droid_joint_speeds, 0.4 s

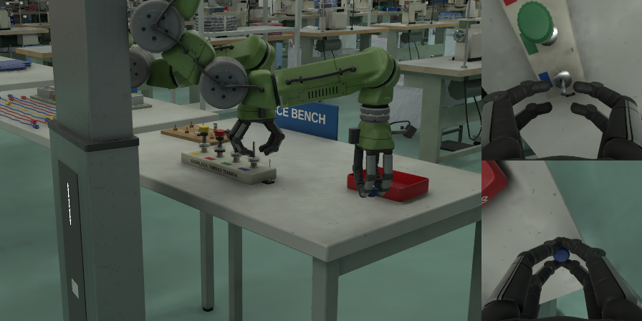R joints 29 -42 78 65 135 126 -146, 362 -358 886, 0 0 -100, -30 -95 1, 0, tips 19 -3 146, 18 3 147, -18 3 146, -18 -3 147. L joints -38 -47 72 78 46 -129 -106, 310 21 886, 1 0 -100, 98 -18 1, 30, tips 18 23 130, 18 -23 131, -18 -22 130, -18 22 130. Torso joints 768. Base. Camera -567 -1415 1313, 49 84 -25, 86 -50 0

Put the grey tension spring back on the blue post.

[0.00, 0.05, -0.10, 0.09, -0.04, 0.07, -0.04, 1.00, 0.000, 0.000, 0.000, 0.000, 0.000, 0.000, 0.000, 0.000, 0.000, 0.000, 0.000, 0.000, 0.18, -0.18, 0.47, -0.02, 0.33, -0.47, 0.19, 0.84, 0.000, -0.014, -0.005, 0.000, 0.016, -0.008, 0.000, 0.012, -0.004, 0.000, -0.014, -0.005, -0.001, 0.000, 0.000, 0.000]
